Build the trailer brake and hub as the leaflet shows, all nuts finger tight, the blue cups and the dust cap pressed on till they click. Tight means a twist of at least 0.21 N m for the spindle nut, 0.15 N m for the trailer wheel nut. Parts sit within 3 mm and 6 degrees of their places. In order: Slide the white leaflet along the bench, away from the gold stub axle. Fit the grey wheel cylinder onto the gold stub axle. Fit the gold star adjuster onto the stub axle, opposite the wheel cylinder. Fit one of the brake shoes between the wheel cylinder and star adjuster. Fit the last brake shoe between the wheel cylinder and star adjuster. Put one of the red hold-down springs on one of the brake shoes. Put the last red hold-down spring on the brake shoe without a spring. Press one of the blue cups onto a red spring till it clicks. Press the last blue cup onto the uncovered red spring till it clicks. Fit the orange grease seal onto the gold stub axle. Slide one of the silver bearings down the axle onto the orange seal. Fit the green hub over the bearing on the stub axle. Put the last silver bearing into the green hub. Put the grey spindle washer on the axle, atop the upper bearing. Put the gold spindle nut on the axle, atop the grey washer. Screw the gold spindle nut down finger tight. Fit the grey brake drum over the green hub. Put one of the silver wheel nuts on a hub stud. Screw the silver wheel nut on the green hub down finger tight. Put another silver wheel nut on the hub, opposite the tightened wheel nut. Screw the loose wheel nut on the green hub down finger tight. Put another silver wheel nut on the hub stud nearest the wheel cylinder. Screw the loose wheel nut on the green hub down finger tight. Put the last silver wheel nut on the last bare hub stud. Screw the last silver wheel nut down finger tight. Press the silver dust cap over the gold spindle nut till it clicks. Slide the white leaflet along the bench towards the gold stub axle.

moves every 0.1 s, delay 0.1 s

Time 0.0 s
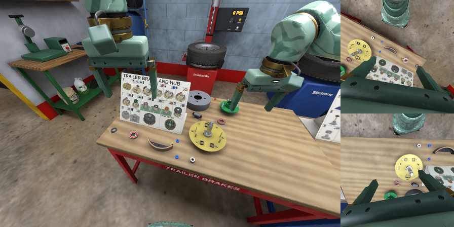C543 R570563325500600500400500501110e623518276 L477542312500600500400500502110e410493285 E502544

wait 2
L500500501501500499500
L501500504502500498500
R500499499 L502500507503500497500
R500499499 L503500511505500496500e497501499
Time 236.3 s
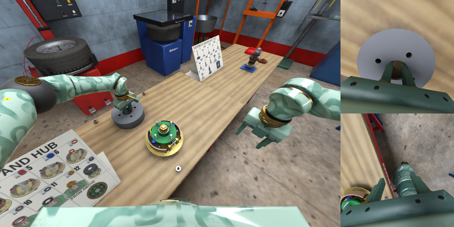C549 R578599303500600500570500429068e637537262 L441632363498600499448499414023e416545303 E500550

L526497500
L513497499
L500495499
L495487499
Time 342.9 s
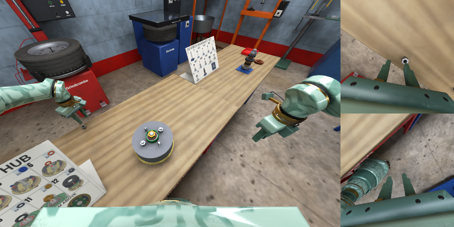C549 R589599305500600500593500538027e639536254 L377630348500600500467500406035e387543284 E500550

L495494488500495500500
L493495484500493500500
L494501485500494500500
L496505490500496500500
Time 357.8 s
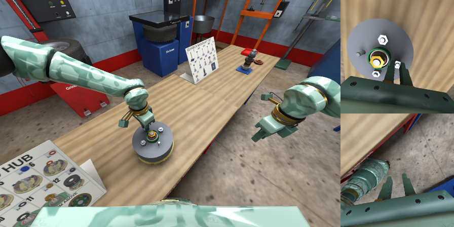C549 R589599306500600500593500538027e639536254 L473613323500600500427500568014e417518302 E500550

L500494499500476500500e501496499
L500496499500454500500
L500499499500444500500
L500500500500442500500
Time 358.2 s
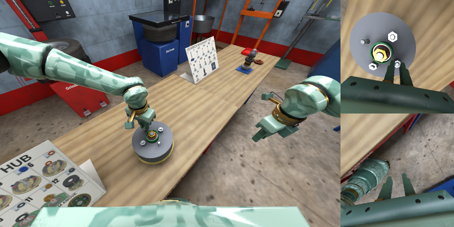C549 R589599305500600500593500538027e639536254 L473611323500600500404500529014e416517301 E500550

L500500500500441500500
L500500500501441500500
L500500500501441500500
L500500500500441500500
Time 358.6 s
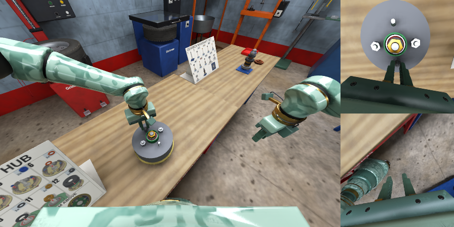C549 R589599305500600500593500538027e639536254 L473611323500600500415500447014e415519301 E500550

L500500500500442499500
L500500500500442499500
L500500500501442500500e498505500
L500500500501441500500
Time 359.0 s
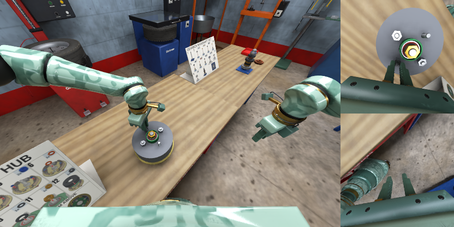C549 R589599305500600500593500538027e639536254 L473611323500600500485500401014e413523301 E500550

L500500499500441500500
L499500499500441500500
L499500500500442500500
L500500500501442500500
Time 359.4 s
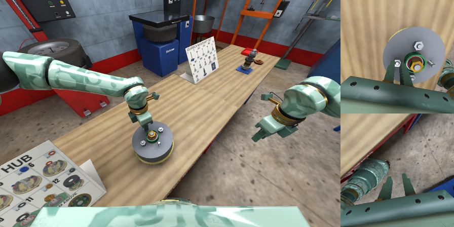C549 R589599305500600500593500538027e639536254 L473612323500600500565500424014e411526301 E500550

L500500500501442500500
L500500499500442500500e496507499
L499500499500441500500
L499499500501441500500
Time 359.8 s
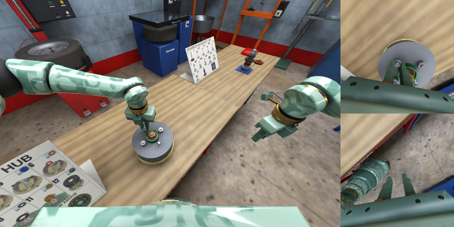C549 R589599305500600500593500538027e639536254 L473612323500600500599500489014e410530301 E500550

L500500499501442500500
L500500499500442500500
L500500499500441500500
L500500499500441500500
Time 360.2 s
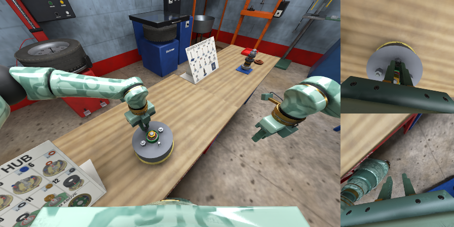C549 R589599305500600500593500538027e639536254 L473611323500600500565500576014e408535300 E500550

L500500499500442500500e496510498
L500500500501442500500
L500500500501442500500
L500501499500445500500
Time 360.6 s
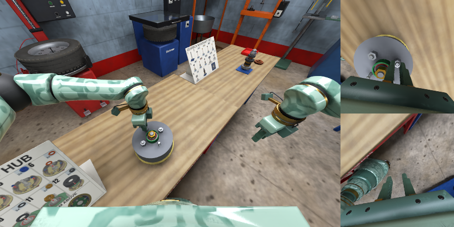C549 R589599305500600500593500538027e639536254 L473611323500600500485500599014e407540299 E500550

L500506499500465500500
L500511499500491500500
L500508500500522500500
L500507500500546500500
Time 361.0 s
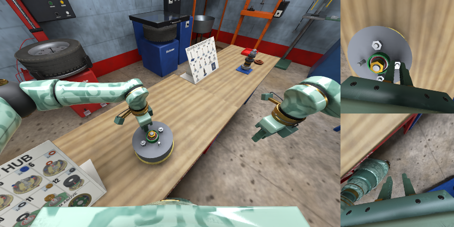C549 R589599306500600500593500538027e639536254 L473613323500600500451500587014e406545299 E500550

L500507500499558500500
L500507499499560500500e504487503
L500507499500560500500
L500507499500560501500
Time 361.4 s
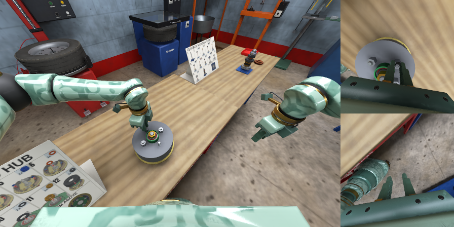C549 R589599306500600500593500538027e639536254 L473613324501600500529500596015e407540300 E500550

L500507499499560501500
L500507498499560501500
L500507498499560500500
L500507498499560501500
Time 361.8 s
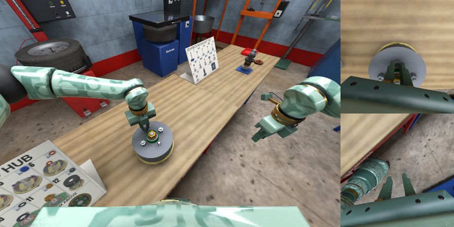C549 R589600306500600500593500538027e639536254 L473613324500600501591500541014e409534301 E500550

L500507498499560501500
L500507498499560501500
L499507497499560500500
L499507497499560500500e507489502
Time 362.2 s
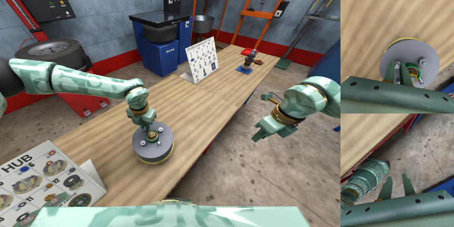C549 R589600306500600500593500538027e639536254 L473613324500600500590500457014e410530301 E500550

L499507498500560501500e507490502
L499507498500560501500
L498507498499560501500
L498507498499560501500
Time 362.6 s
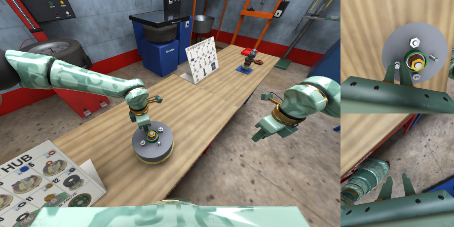C549 R589599305500600500593500538027e639536254 L474613324501600501526500403014e413525302 E500550

L498507498500560501500
L498507499500560501500
L498507499499559501500
L498507499499559501500
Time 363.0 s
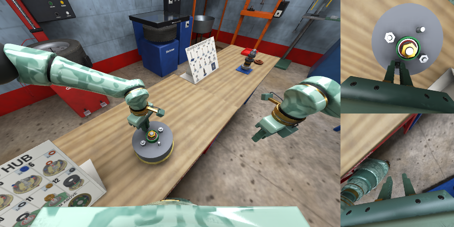C549 R589599306500600500593500538027e639536254 L474613323500600500453500412014e415522302 E500550

L498507499500560500500
L498507499500560500500
L498507500500560501500
L499507500499560501500
